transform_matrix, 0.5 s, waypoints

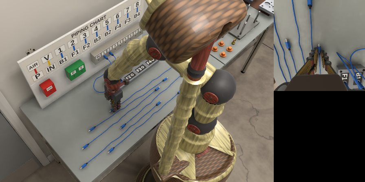R 428 194 19, 0 0 -100, 98 20 0, 12. Base. Camera -272 497 1287, 48 -30 -83, -50 -87 2
matrix: -0.199 0.980 0.001 0.428 0.980 0.199 0.003 0.194 0.002 0.001 -1.000 0.019; gripper: 0.012
base: 0.000 0.000 0.000

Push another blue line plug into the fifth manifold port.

matrix: -0.164 0.986 0.005 0.391 0.986 0.164 0.002 0.187 0.001 0.005 -1.000 0.161; gripper: 0.000
